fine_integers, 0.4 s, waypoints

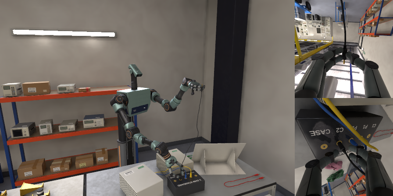R 720 -191 133, 52 24 -82, 29 85 44, 24, tips 0 -21 145, 12 20 146, -12 20 146. L 765 9 752, 82 -57 -9, 57 82 0, 6, tips 0 13 145, 12 -9 146, -12 -9 146. Base. Camera 1353 -1184 939, -67 71 -19, 73 68 -2
71974,-19119,13292,5581,25481,5033,2394,0,-2126,14518,1151,1954,14637,-1152,2002,14629,76530,878,75181,5083,16010,-4610,553,0,1318,14479,1151,-949,14561,-1152,-940,14589,0,0,0

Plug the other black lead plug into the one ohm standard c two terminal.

67639,-18044,18707,5491,25523,5011,2389,0,-2103,14513,1151,1979,14694,-1152,2015,14624,74885,3239,72167,4438,17974,-4883,0,0,-815,13448,1152,1010,13490,-1152,1120,13499,21,43,7
